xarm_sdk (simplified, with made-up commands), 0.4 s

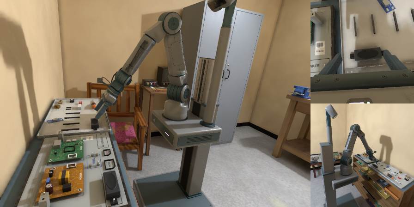R 523 2 85, 58 -2 -82, -2 -100 0, 103. Base. Camera 574 871 417, -38 -88 -30, -93 37 9
arm.set_servo_cartesian([522.9, 2.3, 85.2, 179.9, -35.2, -1.4])
arm.set_gripper_position(795)
base.move(0.0, 0.0, 0.0)

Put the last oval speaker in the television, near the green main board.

arm.set_servo_cartesian([524.1, -11.1, 86.2, 180.0, -35.0, -1.5])
base.move(-0.1, 0.0, 0.0)
